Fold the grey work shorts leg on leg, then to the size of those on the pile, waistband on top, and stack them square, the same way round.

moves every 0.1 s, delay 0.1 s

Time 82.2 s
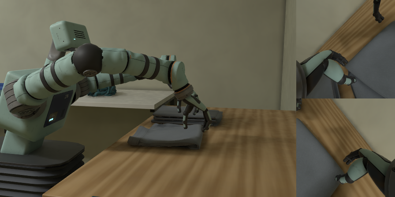C508 R539565529488599508599512494046t513510605i518568605m504569605e456506490 L543561580487599497403488521046t512490605i517431605m504432606e491524653

R500508500 L520513493499499500500
R499509500 L511514497499500500500
R498509501 L504515499
R498506501 L501511500
hold
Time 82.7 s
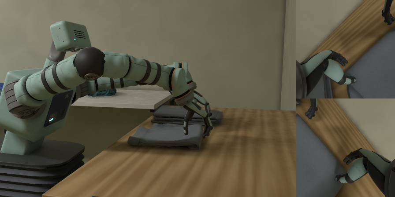C508 R539570529488599508599512494046t513510605i518568605m504569605e457508490 L549569578486599496403487520046t512490605i517431606m504432606e493528649

hold
hold
R499501500 L499501500
R499503500 L499503500
R499504500 L499505500
R498506500 L498507500
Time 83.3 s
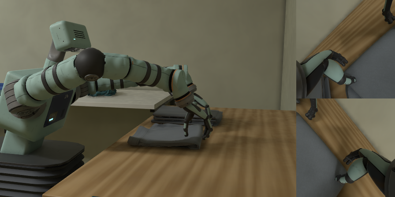C508 R539571529488599508599512494046t513510605i518568605m504569605e457509490 L549570578487599496403488520046t512490605i517431606m504432606e493530649

R498507500 L498508501
R499508500 L499509501
R499507501 L499509500
R499506500 L499507500
R498505500 L498505500
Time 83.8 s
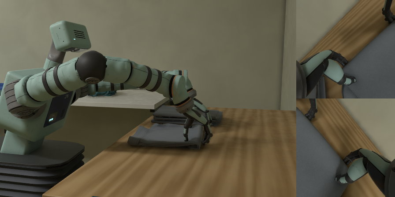C508 R539576529488599508599512494046t513510605i518568605m504569605e458511490 L549576578487599496403488520046t512490605i517431605m504432606e493533649

R498503500 L498504500
R499501500
Lt501501500
hold
hold
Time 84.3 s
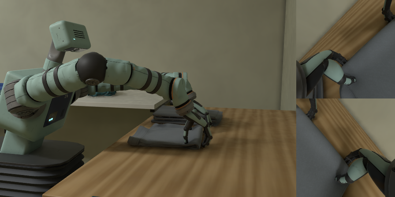C508 R539578529488599508599512494046t513510604i518568605m504568605e459512490 L549578578487599496403488520045t513490605i517431605m504432605e493534649

R498500500t500505500i500495500m500496501 L498501501t500495500i500505500m500505500
R497500501 L497501501
R496501501t500505500i500495500m500495500 L496501501i500505500m500505500
R496501500t500505500i500495500m500495500 Lt500496500i500506500m500505500
R497500500i500495500m500495500 L497500500t500496500m500505500
R497500501t501504500i500495500m500495500 L497500500t500496500i501506500m500505500
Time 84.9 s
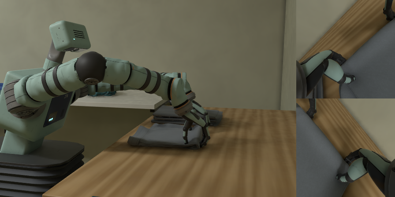C508 R538578529488599508599512494035t512515605i518563605m504563605e458512489 L548578578487599496403488520035t512485605i517438606m504438605e493534650

R497501501t501505500i500494500m500495500 L497500501t500495500i501506500m500505500
R496501501i500494500m500495500 L496500501t501495500i500506500m500505500
R496501501t501505500i500494500m500495500 Lt501495500i500507500m500505500
R496501500t501505500i500493500m500495500 L497501501t500494500i500507500m500506500
R497501500t501505500i500493500m500494500 L497501501i500508499m500506499
